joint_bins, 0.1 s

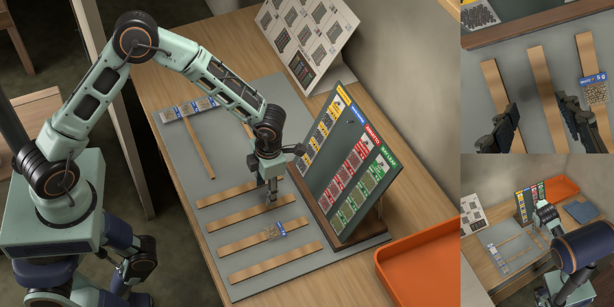R joints -35 44 -38 101 35 49 -38, 529 59 78, -1 0 -100, 30 -95 -1, 57. Torso joints 383. Base. Camera 416 -723 1303, 2 60 -80, 100 -7 -3

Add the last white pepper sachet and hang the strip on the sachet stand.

138 131 129 123 128 130 120 105 128 128 128 128
